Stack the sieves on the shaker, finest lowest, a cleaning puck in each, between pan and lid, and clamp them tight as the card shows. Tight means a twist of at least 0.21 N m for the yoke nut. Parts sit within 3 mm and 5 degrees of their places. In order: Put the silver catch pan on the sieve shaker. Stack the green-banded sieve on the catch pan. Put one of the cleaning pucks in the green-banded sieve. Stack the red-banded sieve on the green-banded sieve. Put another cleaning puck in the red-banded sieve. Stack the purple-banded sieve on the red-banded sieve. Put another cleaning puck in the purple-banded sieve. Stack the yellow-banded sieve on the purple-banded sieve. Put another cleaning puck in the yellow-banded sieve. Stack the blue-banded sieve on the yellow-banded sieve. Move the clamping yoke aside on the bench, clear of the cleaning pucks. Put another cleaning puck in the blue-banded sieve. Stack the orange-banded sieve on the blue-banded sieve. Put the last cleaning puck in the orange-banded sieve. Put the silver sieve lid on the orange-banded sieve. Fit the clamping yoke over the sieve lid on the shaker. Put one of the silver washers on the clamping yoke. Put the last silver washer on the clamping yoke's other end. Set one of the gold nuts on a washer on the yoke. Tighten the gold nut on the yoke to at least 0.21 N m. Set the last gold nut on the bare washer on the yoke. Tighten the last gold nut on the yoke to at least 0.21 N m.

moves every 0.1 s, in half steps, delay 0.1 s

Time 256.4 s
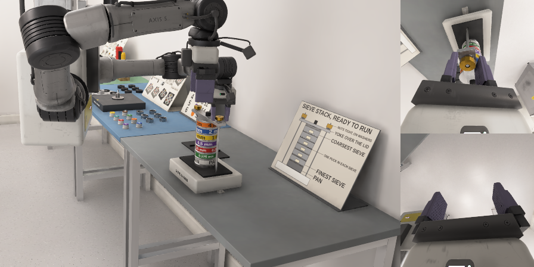C517 R503559521501600500511500401094e428527493 L523612665500600500402500482036e479579733

L500500500500394500500
L500500500500394500500
L500500500500394500500
L500500500500394500500e501496501
L500500500500394500500
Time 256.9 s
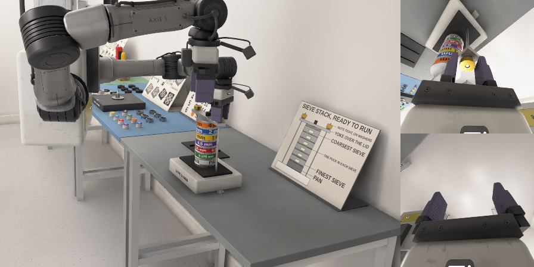C517 R503559521501600500511500401094e428527493 L523612665500600500458500409036e479579733

L500500500500394500500
L500500500500394500500
L500500500500394500500e500498503
L500500500500398500479
L500498500500420500500
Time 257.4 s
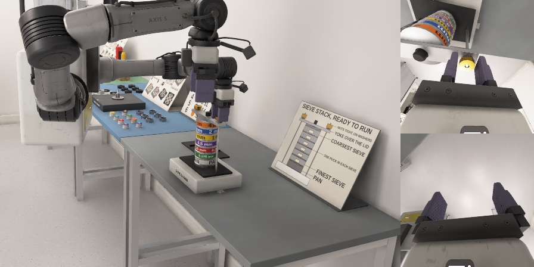C517 R503559521500600500511500401094e428527493 L523612665500600500551500414036e479579733

L500500500500446500500
L500500500500472500500
hold
hold
hold
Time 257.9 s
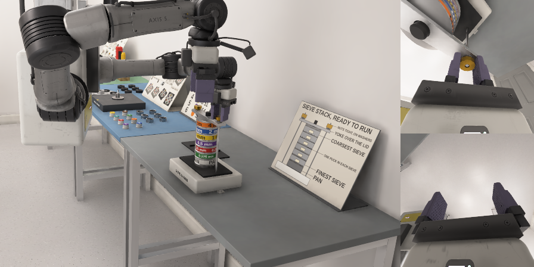C517 R503559521500600500511500401094e428527493 L523612666500600500583501444027e479579733

hold
L500500500500532500500
L500500500500564500500e500498503
L500500500500588500500
L500500500500602500500
L500500500500608500500e501498501
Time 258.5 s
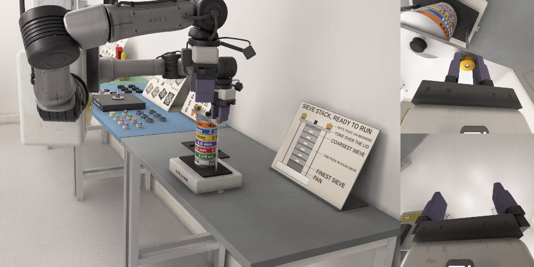C517 R503559521501600500511500401094e428527493 L523612666500600500555500416027e479579733

L500500500500610500500
L500500500500608500500
L500500500500608500500
L500500500500610500500e501498501
L500500500500610500500
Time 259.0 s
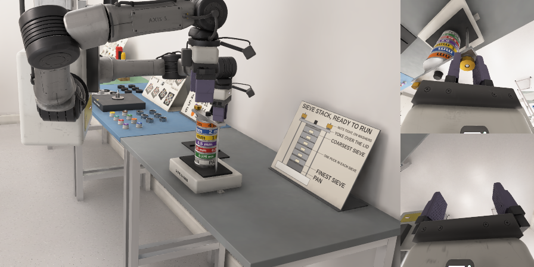C517 R503559521501600500511500401094e428527493 L523612665500600500461500408027e479579733

L500500500500610500500
L500500500500610500500
L500500500500610500500e501498499
L501500501500608500500
L501500501500608500500
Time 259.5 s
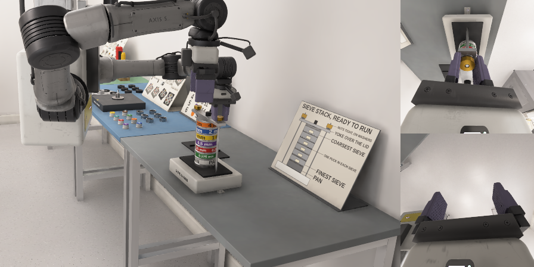C517 R503559521500600500511500401094e428527493 L523612665500600500401500483027e479579733

L501500501501610501500
L501500501501610501500e501496501
L501500501500610500500
L501500501500610500500
L501500501500610500500
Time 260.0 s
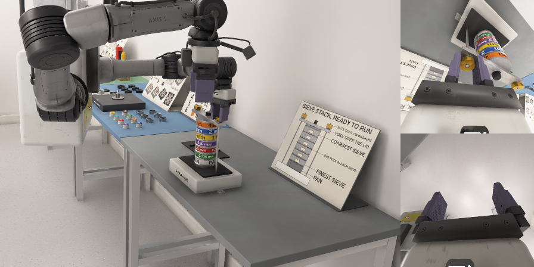C517 R503559521500600500511500401094e428527493 L523612665500600500432500573027e479579733

L501500501500608500500e501496501
L503500500500608500500
L503500500500610500500
L503498500500608500514
L503498500500596500509
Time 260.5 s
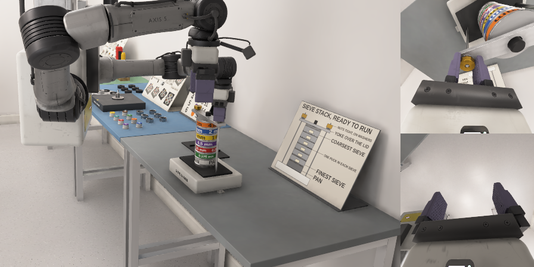C517 R503559521500600500511500401094e428527493 L523612665500600500525500597027e479579733

L503498500500578500500
L503498500500548500500e501494499
hold
hold
hold
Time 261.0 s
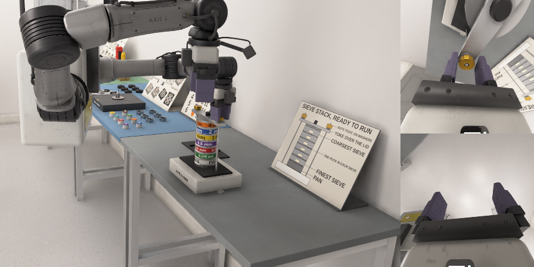C517 R503558521501600500511500401094e428527493 L523612665500600500573500568036e479579733

hold
hold
L499502499500484500500
L499502499500462500500
L500502500500432500500
L500500500500408500500
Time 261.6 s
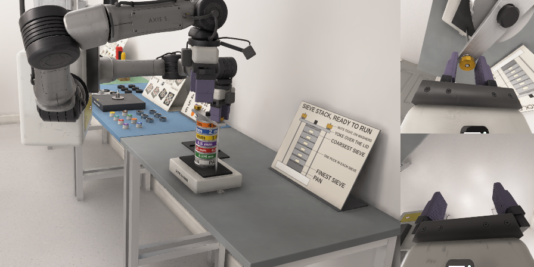C517 R503559521500600500511500401094e428527493 L523612665500600500559500581036e479579733

L500500500500396500500e500494503
L500500500501394499500
L500500500501392499500
L500500500500392500500
L500500500500394500500
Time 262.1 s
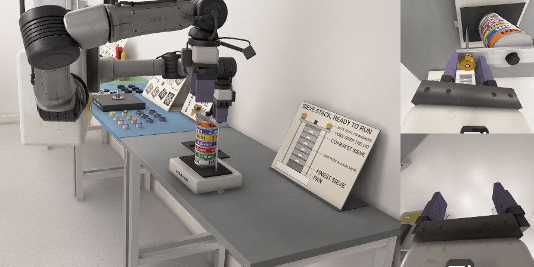C517 R503559521501600500511500401094e428527493 L523612665500600500469500595036e479579733

L500500500500394500500
L500500500500392500500e499496504
L500500500500392500500
L500500500500392500500
L500500500500394500500
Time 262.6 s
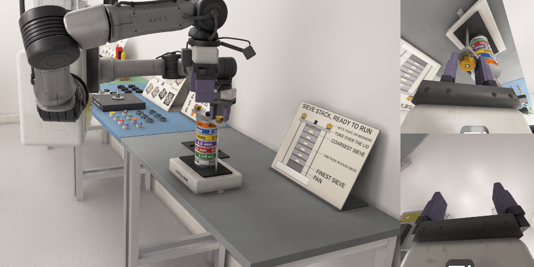C517 R503559521500600500511500401094e428527493 L523612665500600500404500528036e479579733

L500500500500394500500e500498503
L500500500500392500500
L500500500500392500500
L500500500500394500500
L500500500500394500500e500496503
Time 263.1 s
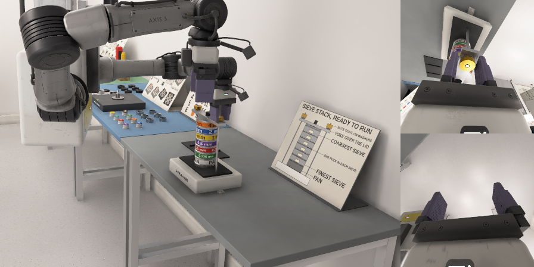C517 R503558521501600500511500401094e428527493 L523612665500600500423500436036e479579733

L500500500500392500500
L500500500500392500500
L500500500500394500500
L500500500500394500500
L500500500500392500500e500496503
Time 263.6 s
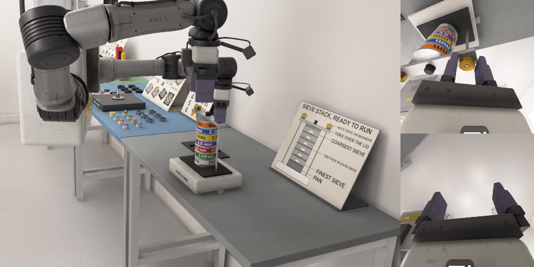C517 R503559521500600500511500401094e428527493 L523612665500600500509500400036e479579733

L500500500500392500500
L500498500500398500479
L500500500500418500500
L500500500500446500500
L500500500500472500500
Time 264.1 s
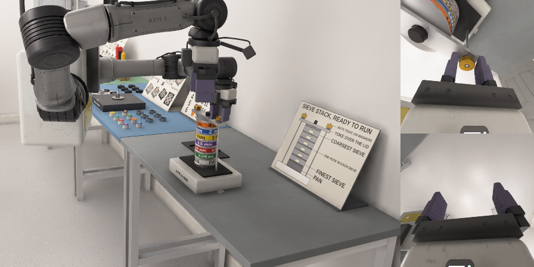C517 R503558521501600500511500401094e428527493 L523612665500600500581500442031e479579733

hold
hold
hold
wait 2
L500500500501532499500
L500500500500564500500e500496503
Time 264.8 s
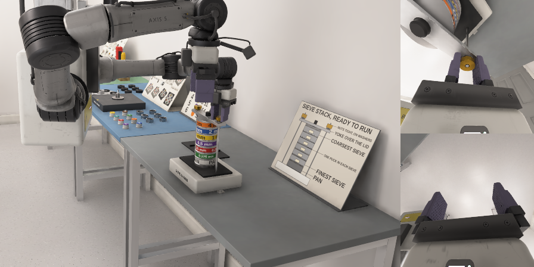C517 R503559521500600500511500401094e428527493 L523612665499600500584501446027e479580733

L500500500500590500500
L500500500500602500500
L500500500500610500500
L500500500500610500500e500496503
L500500500500610500500
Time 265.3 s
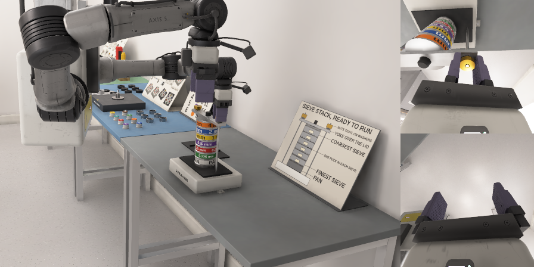C517 R503558521500600500511500401094e428527493 L523612665500600500513500401027e479580733

L500500500500610500500
L500500500500612500500
L500500500500610500500
L500500500500610500500e501496501
L500500500500610500500
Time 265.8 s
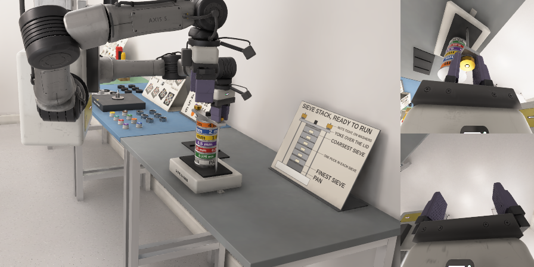C517 R503559521500600500511500401094e428527493 L523612665500600500424500435027e479580733

L500500500500612500500
L500500500501610501500
L500498500501610501500
L500498500500610500500e501494501
L500498500500612500500
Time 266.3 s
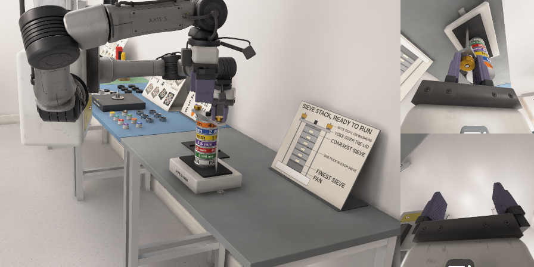C517 R503559521500600500511500401094e428527493 L523613665500600500405500530027e479580733

L500498500500612500500
L500498500500610500500
L500498500500610500500
L500498500501610501500e501494499
L500498500501610501500
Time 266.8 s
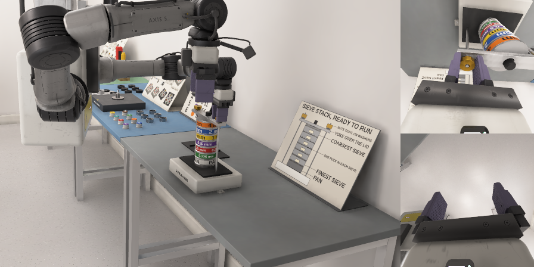C517 R503558521500600500511500401094e428527493 L523613665500600500474500597027e479580733

L500498500500610500500
L500498500500608500514
L500498500500598500509
L500498500500580500500e501494499
L500498500500548500500
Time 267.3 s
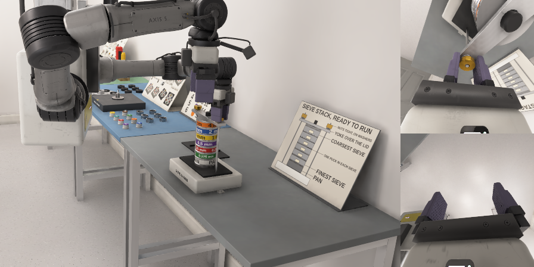C517 R503559521500600500511500401094e428527493 L523612665500600500563500578034e479580733

L501500501
hold
hold
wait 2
L500502500500484500500
L500502500500462500500
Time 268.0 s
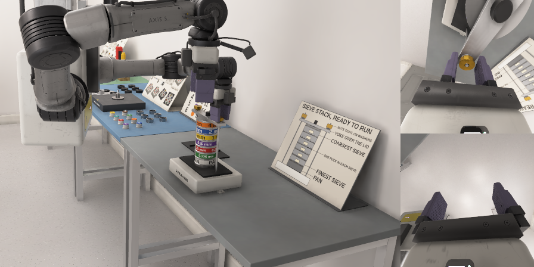C517 R503559521501600500511500401094e428527493 L523612666500600500573500568036e479579733

L500502500500432500500
L500500500500408500500
L500500500500396500500e501496499
L500500500500392500500
L500500500500392500500
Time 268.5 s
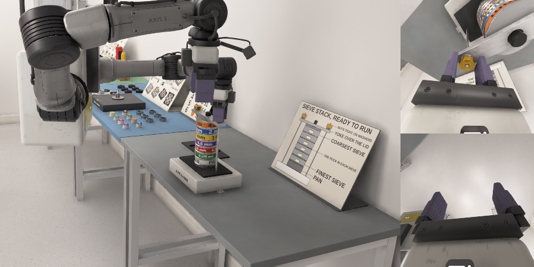C517 R503559521501600500511500401094e428527493 L523613665500600500517500599036e479580733

L500500500500392500500
L500500500500392500500e501496499
L500500500500392500500
L500500500500392500500
L500500500500392500500
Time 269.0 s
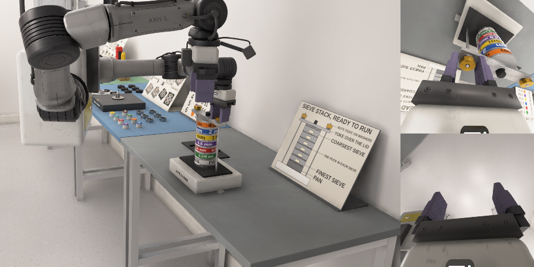C517 R503558521501600500511500401094e428527493 L523613666500600500427500569036e479579733

L500500500500392500500e501496499
L500500500500392500500
L500500500500392500500
L500500500500392500500
L500500500500392500500
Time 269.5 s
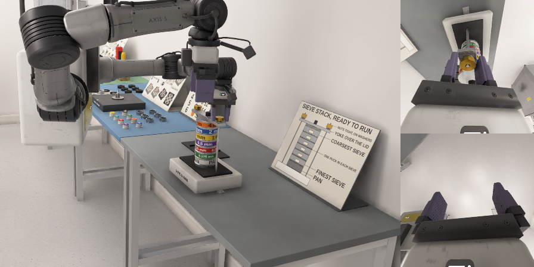C517 R503559521501600500511500401094e428527493 L523613666500600500402500478036e479579733

L500500500500390500500e501496499
L500500500500392500500
L500500500500392500500
L500500500500392500500
L500500500500392500500e500494503
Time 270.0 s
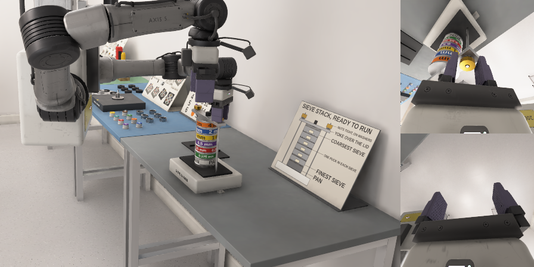C517 R503559521500600500511500401094e428527493 L523613666500600500465500406036e479580733

L500500500499392499500
L500500500499392499500
L500500500500392500500
L500500500500396500479
L500500500500418500500
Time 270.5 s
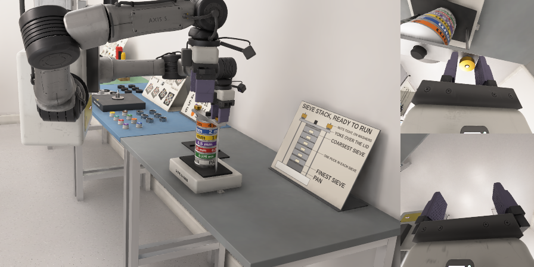C517 R503559521500600500511500401094e428527493 L523613666500600500558500419036e479579733

L500500500500444500500e500494503
L500500500500472500500
hold
hold
hold
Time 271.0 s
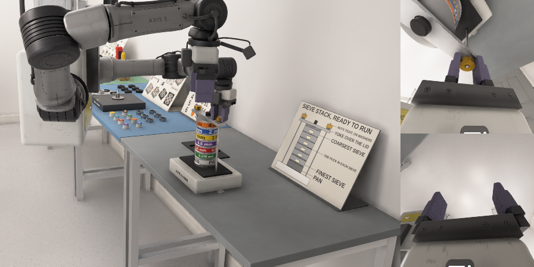C517 R503559521500600500511500401094e428527493 L523613666500600500588500452027e479579733

hold
L501500499500532500500
L501500499500564500500
L500500500500590500500
L500500500500604500500
L500500500500612500500
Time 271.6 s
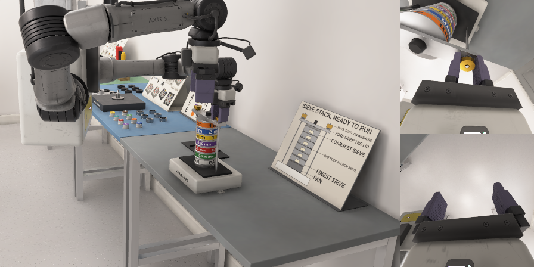C517 R503558521501600500511500401094e428527493 L523613666500600500554500416027e479579733

L500498500500612500500e501496499
L500498500500612500500
L500498500500610500500
L500498500500610500500
L500498500500612500500e501494501
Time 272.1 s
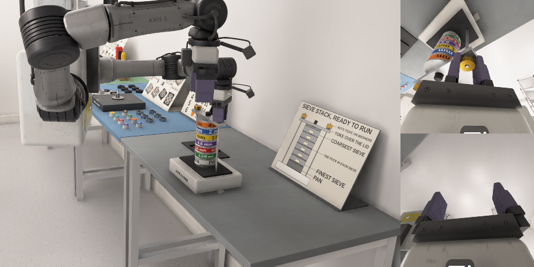C517 R503558521500600500511500401094e428527493 L523613665500600500458500409027e479580733

L500498500500612500500
L500498500501612501500
L500498500501612501500
L501498501500612500500
L501498501500612500500e500494503
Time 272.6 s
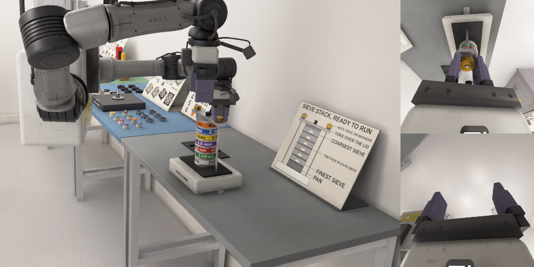C517 R503558521500600500511500401094e428527493 L523613665500600500401500488027e479580733

L501498501500610500500
L501498501500610500500
L501498501500612500500
L501498501500612500500
L501498501500612500500e501496499
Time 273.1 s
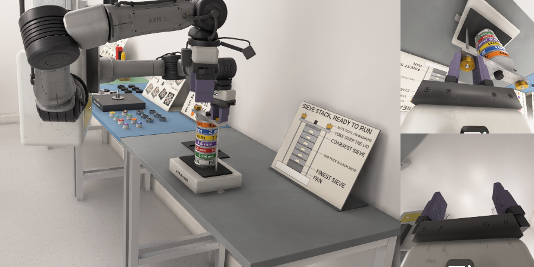C517 R503559521500600500511500401094e428527493 L523613665500600500437500578027e479580733

L501498501500612500500
L503498500500612500500
L503498500500612500500
L503498500500608500515e501494499
L503498500500598500509
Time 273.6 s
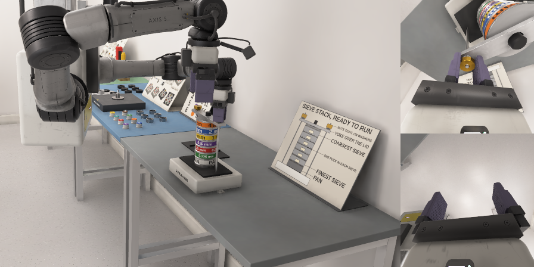C517 R503559521500600500511500401094e428527493 L523613666500600500533500594027e479580733

L503498500500580500500
L503498500500548500500
L501498499500518500500
hold
hold
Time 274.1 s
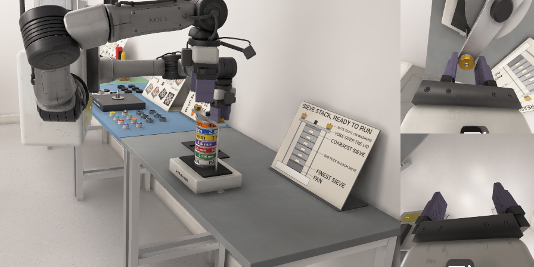C517 R503558521501600500511500401094e428527493 L523613665500600500573500568036e479580733

hold
hold
L500500500500484500500
L500502500500462500500
L500502500500430500500
L500500500500404500500
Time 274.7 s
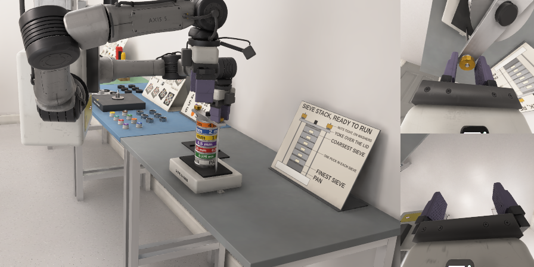C517 R503559521500600500511500401094e428527493 L523613665500600500564500577036e479580733

L500500500500392500500e501494499
L500500500500388500500
L501500501500388500500
L500500500500388500500
L500500500500388500500
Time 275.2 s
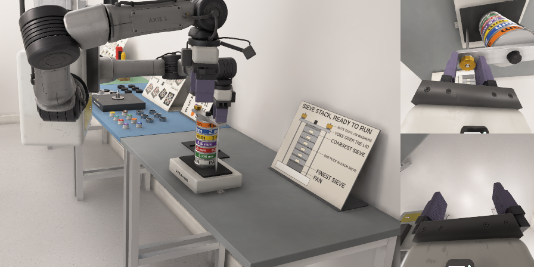C517 R503559521501600500511500401094e428527493 L523613665500600500475500597036e479580733

L500500500500388500500e501496499
L500500500500388500500
L500500500500386500500
L500500500500388500500
L500500500500388500500e501494499
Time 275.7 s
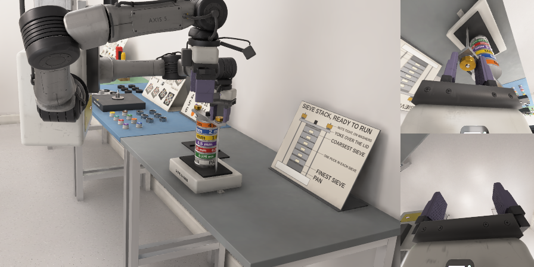C517 R503559521501600500511500401094e428527493 L523613665500600500404500529036e479580733

L500500500500388500500
L500500500500388500500
L500500500500388500500
L500500500500388500500
L500500500500388500500e500494503
